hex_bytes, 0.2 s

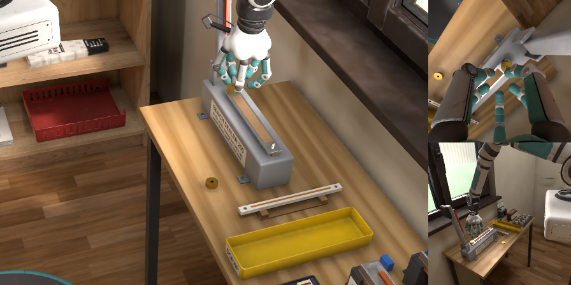R 125 904 1336, -6 99 13, 98 3 21, 38, tips 0 -28 146, 27 -9 145, 16 22 145, -16 22 145, -27 -9 145. Base. Camera 1051, 5 63 77, 100 -7 0

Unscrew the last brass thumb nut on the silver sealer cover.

800800800800800800D668008277F77CA8157E87E37DF7F281C7D47E88448147DE800800800
